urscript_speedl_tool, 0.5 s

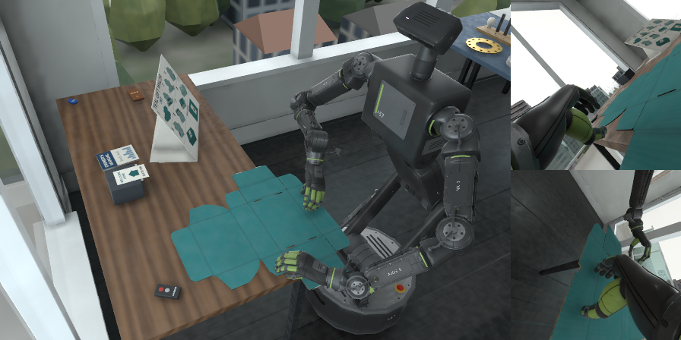R 232 1108 1090, -34 94 -11, 29 -1 -96, 74, tips 15 3 125, 21 92 126, 4 92 125, -12 93 122, -28 94 108. L 126 1078 763, -75 63 18, 56 76 -32, 36, tips 15 -21 124, 21 -72 125, 4 -72 125, -12 -73 122, -28 -75 109. Base. Camera 1134, 2 66 75, 100 -3 0

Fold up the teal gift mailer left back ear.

speedl(in_tool([0.012, 0.000, 0.057, 0.00, 0.00, 0.00]), a=5) # right
rq_move(57) # right
set_thumb([0.000, 0.000, 0.000]) # right
set_index([0.000, 0.000, 0.000]) # right
set_middle([0.000, 0.000, 0.000]) # right
set_ring([0.000, 0.000, 0.000]) # right
set_little([0.000, 0.000, 0.000]) # right
speedl(in_tool([0.020, 0.016, 0.035, 0.00, 0.00, 0.00]), a=5) # left
rq_move(160) # left
set_thumb([0.000, 0.000, 0.000]) # left
set_index([0.000, 0.000, 0.000]) # left
set_middle([0.000, 0.000, 0.000]) # left
set_ring([0.000, 0.000, 0.000]) # left
set_little([0.000, 0.000, 0.000]) # left
set_base([0.000, 0.000, 0.000])
